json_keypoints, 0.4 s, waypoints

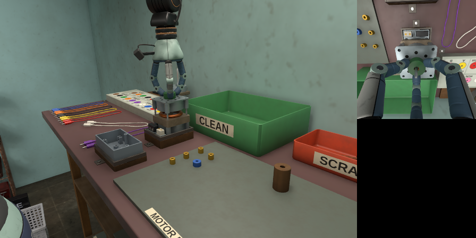R 496 177 146, 0 -1 -100, 53 85 -1, 31, tips 0 -24 146, 21 11 146, -19 11 146. Base. Camera 93 -427 300, 55 77 -31, 80 -59 -5
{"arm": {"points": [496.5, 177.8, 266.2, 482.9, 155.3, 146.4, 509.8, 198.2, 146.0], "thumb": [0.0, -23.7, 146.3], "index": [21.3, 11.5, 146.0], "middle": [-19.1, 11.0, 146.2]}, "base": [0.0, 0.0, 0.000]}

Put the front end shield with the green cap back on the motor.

{"arm": {"points": [496.5, 177.7, 256.2, 486.9, 161.4, 136.4, 506.1, 192.1, 136.1], "thumb": [0.0, -9.9, 140.5], "index": [6.0, 1.6, 138.0], "middle": [-3.5, 1.4, 138.3]}}
